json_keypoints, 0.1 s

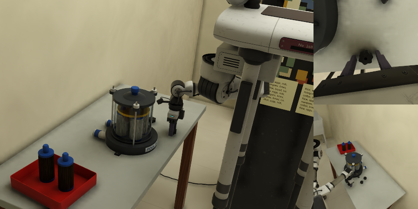R 457 -226 18, 0 -1 -100, 14 -99 1, 56. Base. Camera -6 1224 880, 32 -84 -43, -91 -40 9
{"arm": {"points": [456.4, -224.6, 138.2, 451.3, -187.9, 17.9, 462.0, -263.4, 18.6]}, "base": [0.0, 0.0, 0.000]}

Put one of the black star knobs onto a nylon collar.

{"arm": {"points": [456.3, -224.7, 138.4, 454.1, -207.8, 18.3, 459.1, -243.7, 18.6]}}
